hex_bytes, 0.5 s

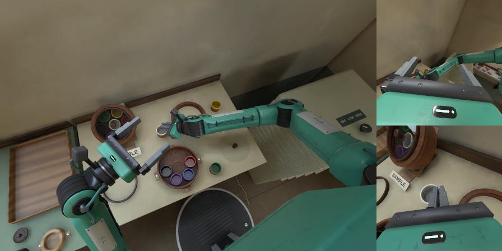R -99 777 348, -73 61 30, 38 0 92, 4. L -90 428 167, 68 7 73, 73 -14 -67, 110. Camera 871, 3 91 41, 100 -3 0

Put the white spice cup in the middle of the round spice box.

6CC4603748137FB7EDFFF801806801800800800000
